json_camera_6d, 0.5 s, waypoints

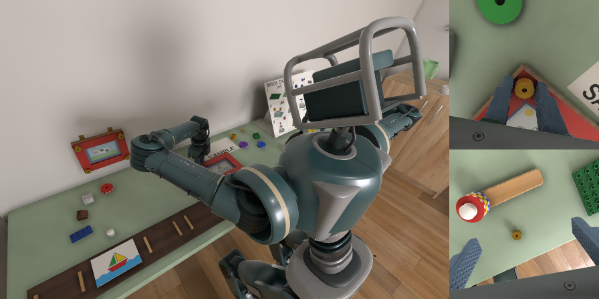R 421 -88 1067, -5 77 63, 95 -16 27, 110. L -111 64 992, -5 77 64, 42 -56 71, 27. Base. Camera 726, 5 -77 -64
{"right": {"position": [0.421, -0.088, 1.067], "rotation": [-0.314, -0.615, 0.723, 0.948, -0.161, 0.275], "gripper": 0.110}, "left": {"position": [-0.111, 0.064, 0.992], "rotation": [-0.906, -0.307, 0.292, 0.421, -0.564, 0.711], "gripper": 0.027}, "base": [0.000, 0.000, 0.000]}

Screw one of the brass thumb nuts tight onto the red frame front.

{"right": {"position": [0.421, -0.088, 1.067], "rotation": [-0.314, -0.615, 0.724, 0.948, -0.161, 0.275], "gripper": 0.110}, "left": {"position": [-0.111, 0.064, 0.992], "rotation": [-0.727, 0.408, -0.552, -0.685, -0.491, 0.539], "gripper": 0.027}, "base": [0.000, 0.000, 0.000]}
